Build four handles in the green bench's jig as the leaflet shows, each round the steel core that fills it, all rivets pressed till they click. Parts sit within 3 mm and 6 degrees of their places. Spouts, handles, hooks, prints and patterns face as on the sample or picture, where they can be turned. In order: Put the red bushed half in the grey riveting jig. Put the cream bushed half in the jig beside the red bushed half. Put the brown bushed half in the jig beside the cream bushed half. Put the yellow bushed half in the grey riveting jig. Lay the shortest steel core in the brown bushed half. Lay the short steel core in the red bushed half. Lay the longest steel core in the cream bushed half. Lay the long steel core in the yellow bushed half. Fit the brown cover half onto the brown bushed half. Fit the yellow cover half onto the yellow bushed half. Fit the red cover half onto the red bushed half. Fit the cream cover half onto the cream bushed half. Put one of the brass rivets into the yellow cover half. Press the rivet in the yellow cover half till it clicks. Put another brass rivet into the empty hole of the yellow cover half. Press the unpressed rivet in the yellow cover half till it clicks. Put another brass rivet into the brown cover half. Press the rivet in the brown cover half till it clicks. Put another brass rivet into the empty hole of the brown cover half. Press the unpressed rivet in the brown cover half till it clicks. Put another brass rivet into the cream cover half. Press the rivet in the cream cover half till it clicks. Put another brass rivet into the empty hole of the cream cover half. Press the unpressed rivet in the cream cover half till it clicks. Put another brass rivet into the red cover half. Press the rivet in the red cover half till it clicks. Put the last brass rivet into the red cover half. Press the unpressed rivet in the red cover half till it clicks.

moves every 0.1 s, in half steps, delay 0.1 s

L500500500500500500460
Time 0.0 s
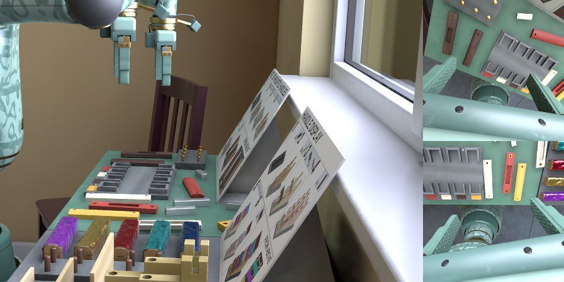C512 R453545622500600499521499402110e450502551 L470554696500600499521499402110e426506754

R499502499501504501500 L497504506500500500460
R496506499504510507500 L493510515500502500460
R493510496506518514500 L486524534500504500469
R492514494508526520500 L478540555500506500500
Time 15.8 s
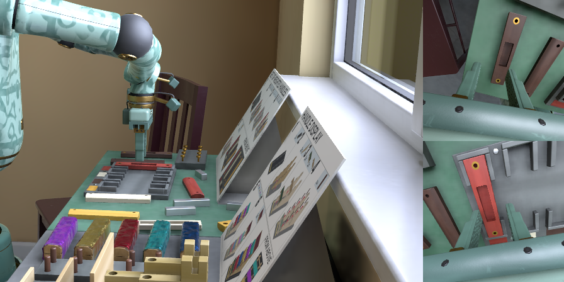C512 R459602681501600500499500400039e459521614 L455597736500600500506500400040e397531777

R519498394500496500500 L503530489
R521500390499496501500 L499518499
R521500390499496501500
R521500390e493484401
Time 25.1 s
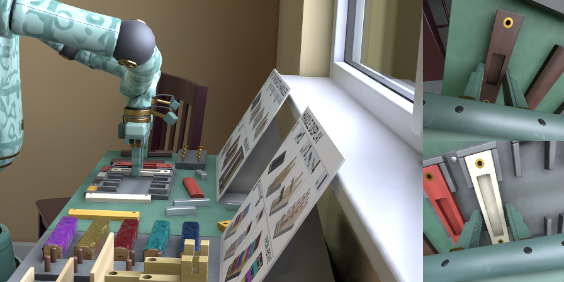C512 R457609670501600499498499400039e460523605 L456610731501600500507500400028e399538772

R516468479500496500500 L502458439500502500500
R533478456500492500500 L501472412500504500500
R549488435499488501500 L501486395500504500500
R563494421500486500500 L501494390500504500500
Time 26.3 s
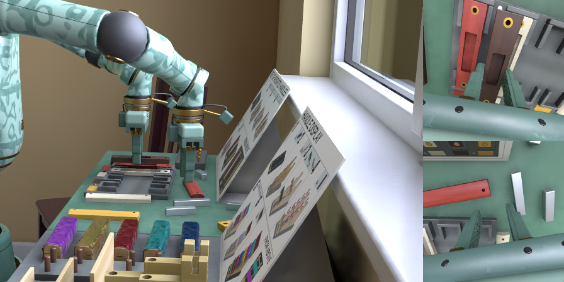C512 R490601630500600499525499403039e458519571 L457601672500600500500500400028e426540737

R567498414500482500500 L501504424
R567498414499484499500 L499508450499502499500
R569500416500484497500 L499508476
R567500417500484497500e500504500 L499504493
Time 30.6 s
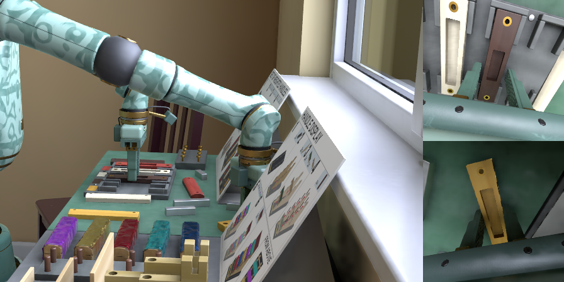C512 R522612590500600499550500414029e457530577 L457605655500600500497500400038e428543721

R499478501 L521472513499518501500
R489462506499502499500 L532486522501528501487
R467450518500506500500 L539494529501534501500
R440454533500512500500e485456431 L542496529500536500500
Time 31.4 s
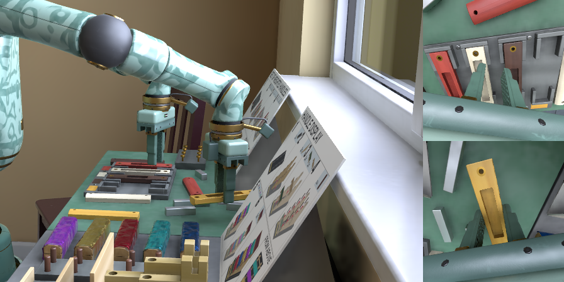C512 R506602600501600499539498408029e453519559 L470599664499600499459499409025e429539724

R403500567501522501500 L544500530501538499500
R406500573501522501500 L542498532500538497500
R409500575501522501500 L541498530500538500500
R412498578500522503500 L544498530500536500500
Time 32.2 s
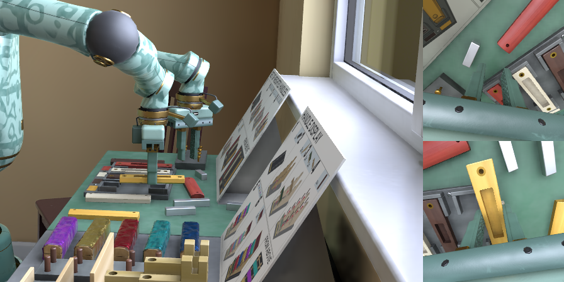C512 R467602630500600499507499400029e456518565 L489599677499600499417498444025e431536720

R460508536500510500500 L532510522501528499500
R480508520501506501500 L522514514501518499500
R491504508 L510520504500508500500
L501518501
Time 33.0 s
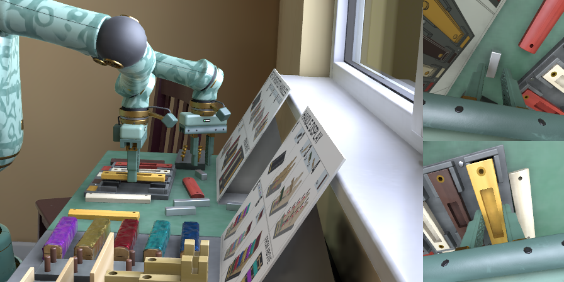C512 R458604639500600500498500400029e458521573 L496604682500600499407499463025e432535713

hold
R500504497 L500510497
R500508497499500499500 L501522499
R500512497 L501528499
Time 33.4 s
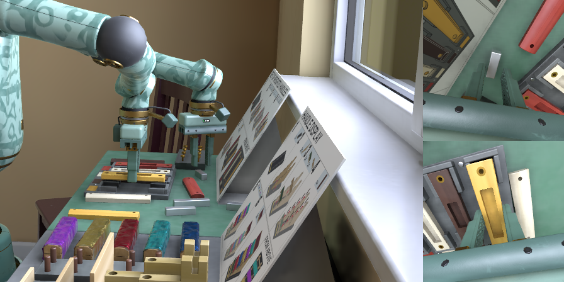C512 R458604639500600499498499400029e458521573 L497605682500600499407500463025e432535712

R501514499 L500526500
R500514500 L497514500
R499514501 L497504500
R499512501
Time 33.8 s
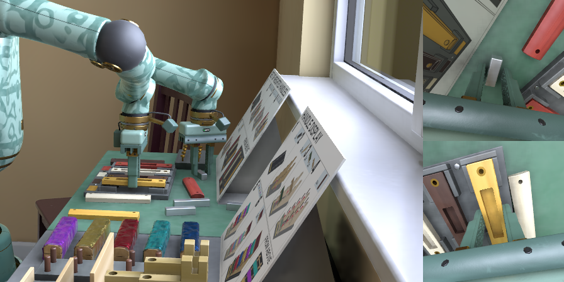C512 R458607639500600499498499400029e458523573 L497610682500600499407499463025e432536708

R500510500
hold
L500498500
hold
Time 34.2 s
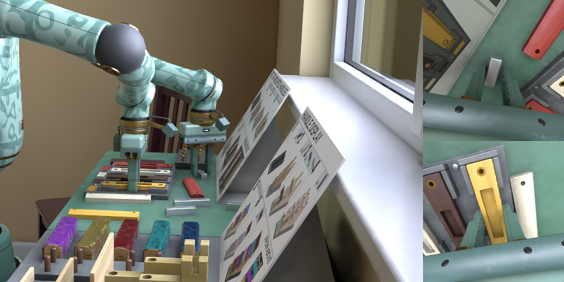C512 R458609639500600499498499400029e458524574 L496610682500600499407500463025e432536709

R499500499 L500498500500500500474
hold
hold
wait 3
R500500500500500500510
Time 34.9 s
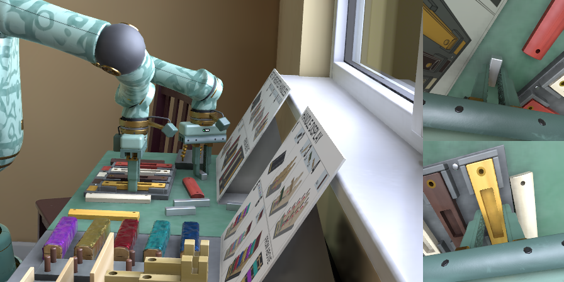C512 R458609639500600499498499400029e458524574 L497610682500600499407500463015e432536708

hold
hold
hold
R497492500
R497480500
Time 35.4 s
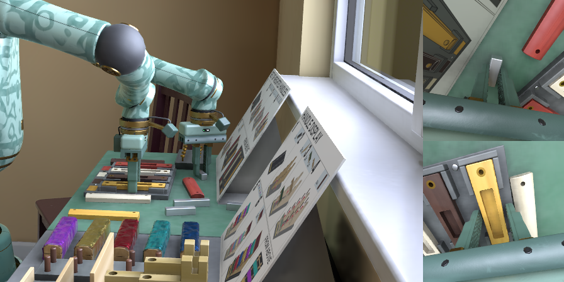C512 R458610639500600499498499400039e458524574 L497610682500600499407500463015e432536708

R500468500 L499492499
R500458500 L499480499
R506460492500498500500 L493466493500494500500
R519472476500494500500 L479456487500482500500
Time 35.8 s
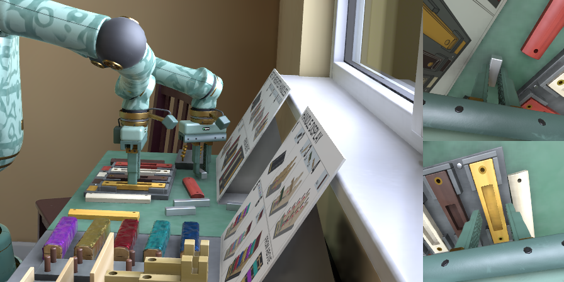C512 R458603639500600499498499400039e458520573 L497608681500600499407500463015e432536710

R536486457500490500487 L466458477500472500500
R553494437500484500500 L459472473501466501500
R564498423500482500500 L456484470500464503500
R569498416500480500500 L455490468499462501500e494504520
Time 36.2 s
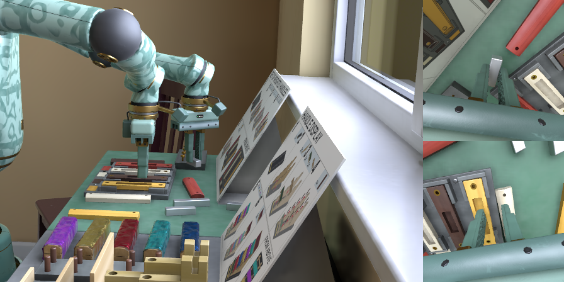C512 R465600630500600499506499400026e456517564 L491600677500600500415500447015e431537718

R567500417500480500500 L455494471500462500500e496502516
R563500421500482500500 L455498468500462500500e496506510
R553504434499486499500 L455500468499462501500
R539510454499488499500 L456500470499462501500
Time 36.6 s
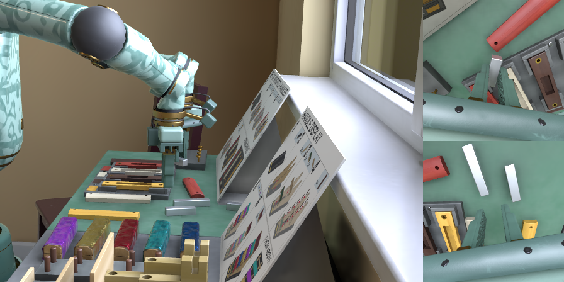C512 R480600613499600500520500402026e450516554 L482599671501600500433500425015e430538722

R521516476 L456500470500462503500
R507520490 L456500470501462501500
R500518497 L456498470500462500500
R500510500 L456498470500462500500
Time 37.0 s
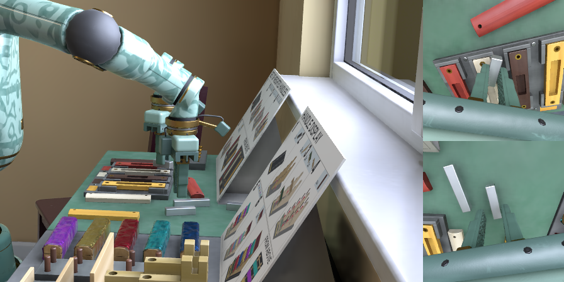C512 R485603606499600499525499403026e449518552 L472599664500600500457500410015e429540723

L456500470500462500500
L456502470500462500500
L462504473499466501500
L471508478499474501500
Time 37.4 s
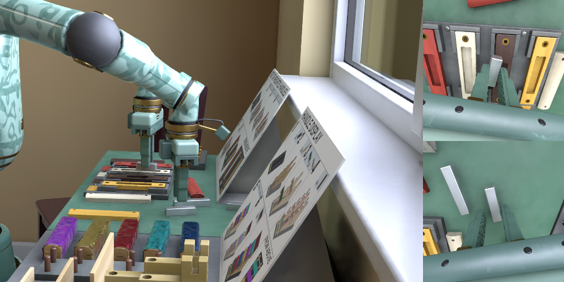C512 R486604606500600499525499403026e449519552 L463599658500600500484500401015e429540722

L480508488500484500500
hold
hold
L500498500
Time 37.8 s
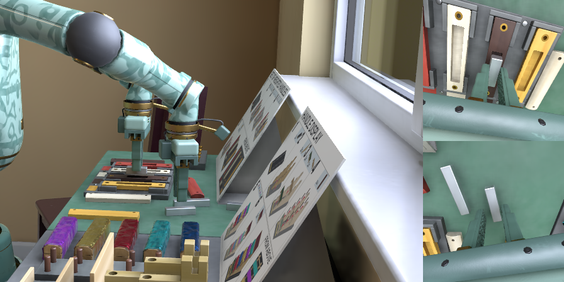C512 R485604606500600499525499403026e449519552 L459601655500600500497500400015e429541721

hold
R499506501 L500500500
R500518500 L501506499
R499526499 L501510499
R499528499 L501514499
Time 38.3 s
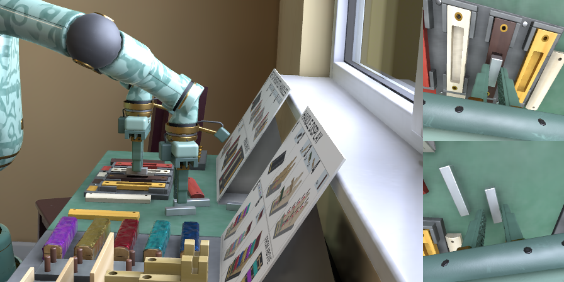C512 R486606606500600499525499403026e449520553 L459602655500600500497499400015e428542721

R500520500 L499514499
L497512500
L499506501
L500502500
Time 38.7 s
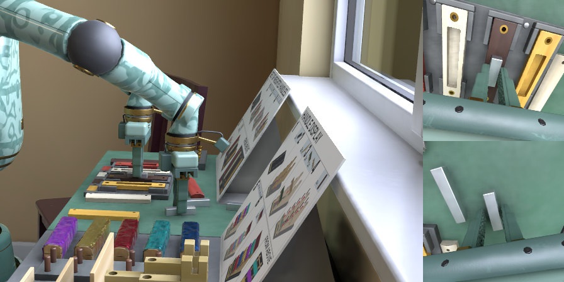C512 R486611606500600499525499403026e449522554 L459605655500600500497500400015e428543720

L500500500500498500500
hold
R500500500500500500474
hold
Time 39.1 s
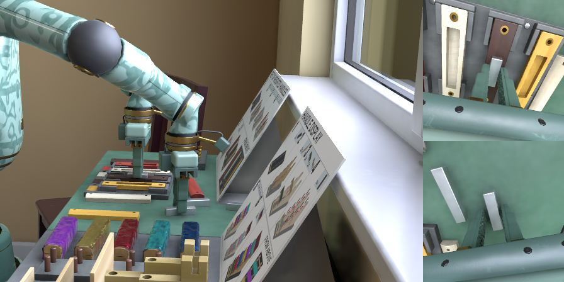C512 R486611606500600499525499403026e449522554 L459605655500600499498499400015e428544720

hold
hold
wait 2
L499500499500500500510
hold
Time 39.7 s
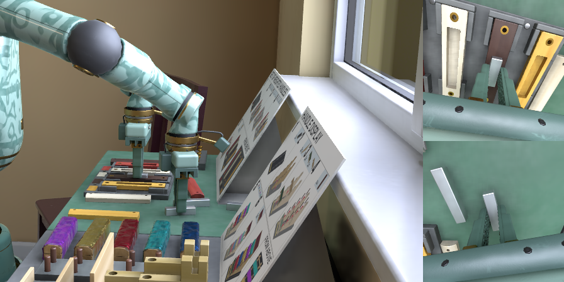C512 R486611606500600499525499403015e449522554 L459605655500600499498499400015e428544720

hold
hold
R497492500 L499492501
R497482500 L499480501
R497466508e504476499 L500462508
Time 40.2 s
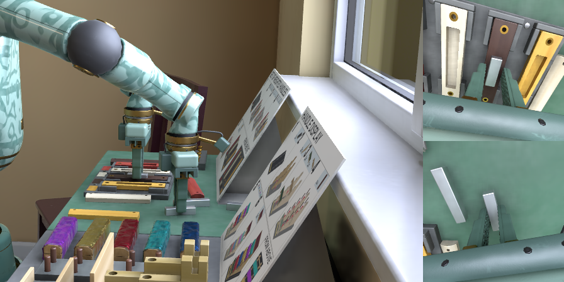C512 R485610606500600499525499403015e449522554 L459605655499600499498499400025e428543720

R491450525500502500500 L497444523
R483446551500504500500 L491442548
R474460576500506500500 L486456578
R469478594500508500500 L483474597500500500515
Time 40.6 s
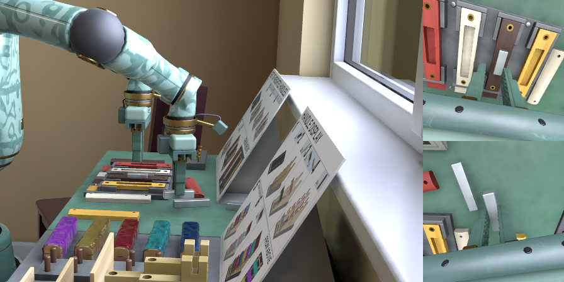C512 R484601611500600499523499403015e451517555 L459595660500600499497499400025e429538727

R465490601500510500500 L483488606
R465496601500510500500 L482496607e458498594
R466498600501510501500 L480498609e451500590
R465498601501510501500 L480500612e445496587
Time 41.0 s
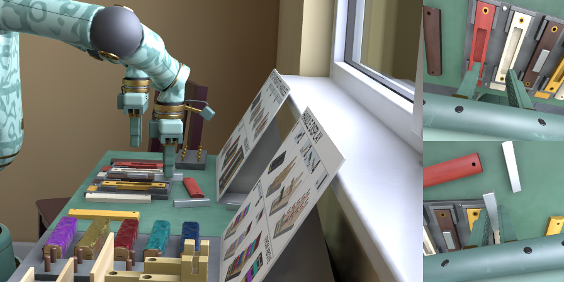C512 R477599632500600499516499401015e458516569 L455591681501600499497499400040e423535747

R465498601500510500500 L480500609e441492580
R465498601501510499500 L482500607e437490576
R465498601501510499500 L482500607e434488570
R465498601500510500500 L482500607e431486564
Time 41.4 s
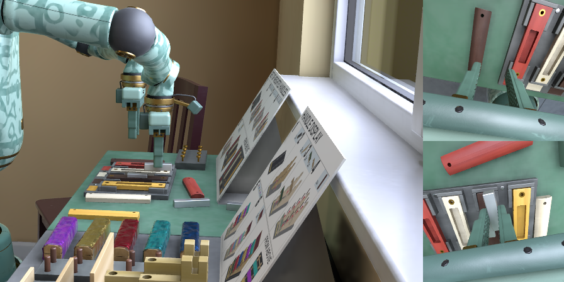C512 R471599651500600499510499400015e461517588 L452591701500600499497499400040e410534765

R466498600500510500500 L482498607e430484557
R468500596501508499500 L483500603
R471504587503508500500 L483502595
R477510568503506500500 L487506572503498500500
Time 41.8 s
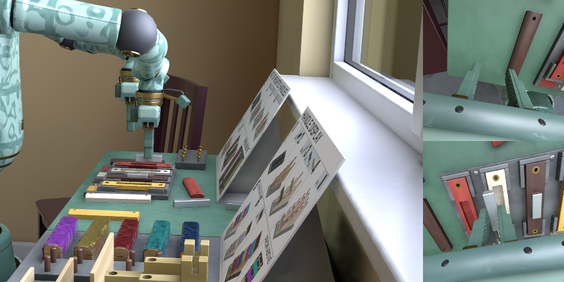C512 R463599675501600498502498400015e460519608 L448591727500600499497499400040e395531777

R484514541 L492508547
R493512518500502500500 L496508524
R499506504
L499500501
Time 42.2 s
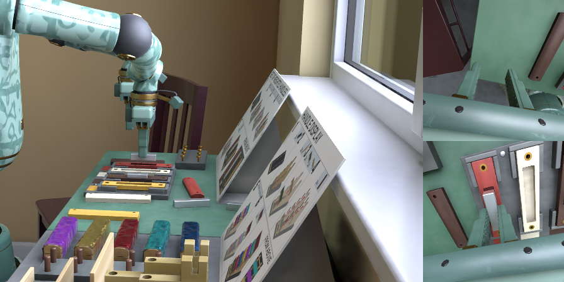C512 R460601686500600499498499400015e457522618 L446593738501600500498500400040e388529782

hold
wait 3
R500498497
hold
hold
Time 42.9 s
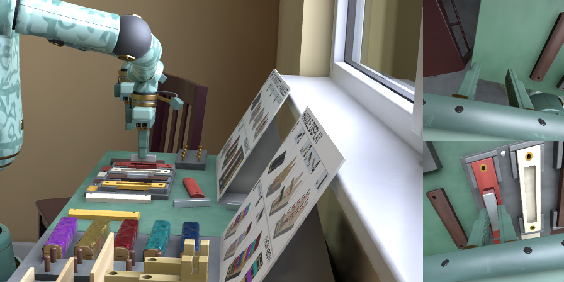C512 R460602686500600499498499400015e457522618 L446593739501600500498500400040e388529782

hold
R500504500501500499500
R500510500
R500514500
R499514501
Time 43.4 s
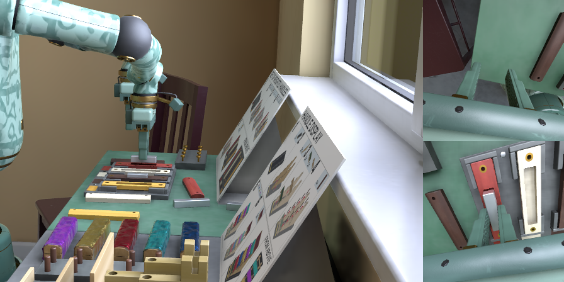C512 R460603685501600500498500400015e457523618 L446593739501600500498500400040e388529782

R499512501
R500510500
R500506500
hold
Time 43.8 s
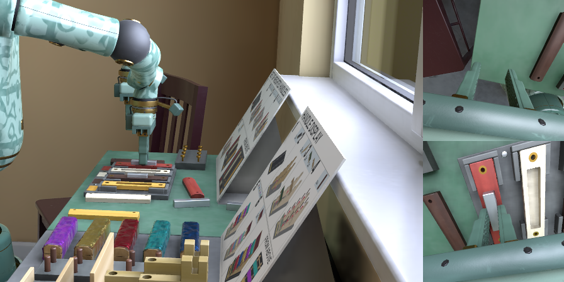C512 R460606686501600500498500400015e456525618 L446593739501600500498500400040e388529782

hold
R499500499500500500510
hold
hold
hold
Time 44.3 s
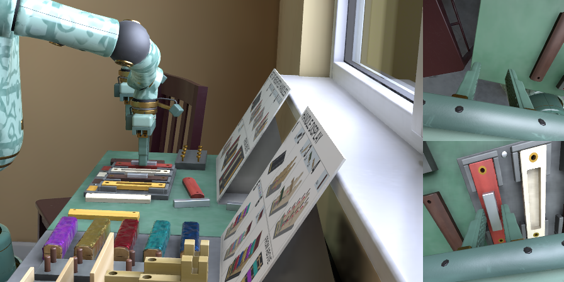C512 R460606686501600499498500400025e456525618 L446593739500600500498500400040e388529782

R500494500
R500482500
R501476493
R507478482500500497500
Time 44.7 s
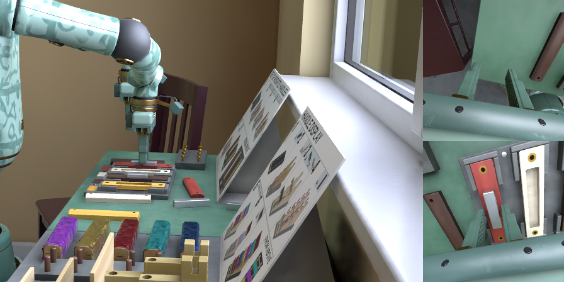C512 R460604686501600500498500400025e457524618 L446593739501600500498500400040e388529782

R520484461500498494500
R536490437500496492500
R548496417500496489508
R552498404500494486500
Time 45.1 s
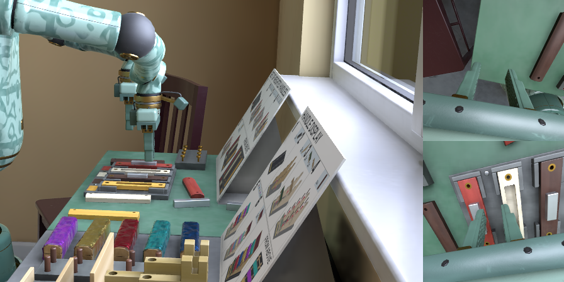C512 R466601675506600500500500400025e460520610 L446593739501600500498500400040e388529782

R553500400500494486500
R556498400500496486500
R555498402500496486500
R555498402500494486500e491488411
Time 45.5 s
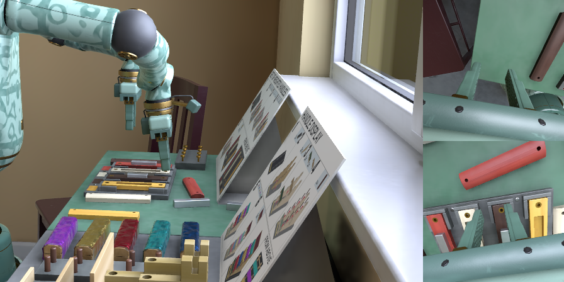C512 R477601654516599501504500400033e462518590 L446593739501600500498500400040e388529782

R553500400502494487500e484488412
R555498402500494486500
R555498402500496486500
R555500402500496486500
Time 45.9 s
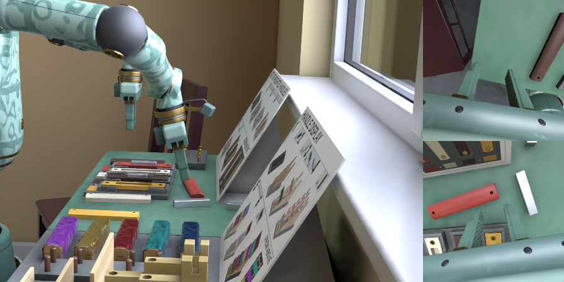C512 R489601633526597503509501400033e458516571 L446593739501600500498500400040e388529781

R558498404500494486500
R566496410502494484500
R576496429502494484500
R585498456500494483500
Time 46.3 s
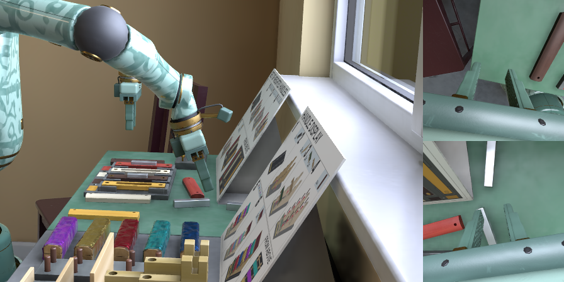C512 R502600614535593505513501401033e452516556 L446593739501600500498500400040e388529781

R588500492500494483500e514506526
R583502525500496486500
R565506535502498490500
R538514527501498493500
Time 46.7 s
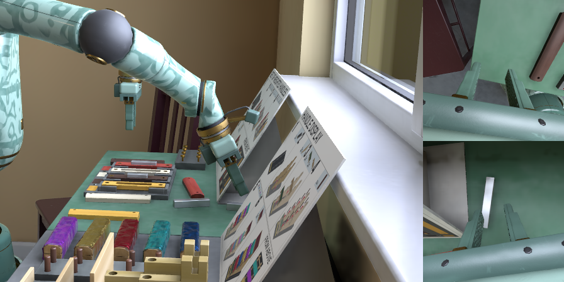C512 R520601613544589507517499401033e453518559 L446593739501600500498500400040e388529781

R517514514
hold
hold
hold
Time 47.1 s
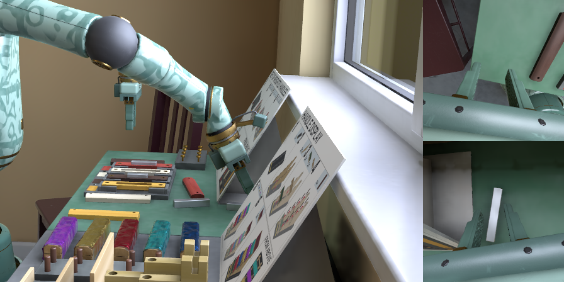C512 R524603615546588507518499402033e455521564 L446593739501600500498500400040e388529781

hold
hold
R494510503
R491522506
R491530503
